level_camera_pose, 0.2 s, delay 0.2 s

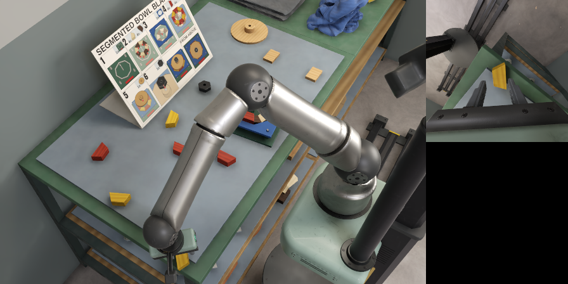R -92 1101 476, 13 97 20, -98 16 -15, 44. Camera 1162, -1 80 61, 100 1 0
R477775369513597520402516485044

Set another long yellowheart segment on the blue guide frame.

R477777369513597519402516485044
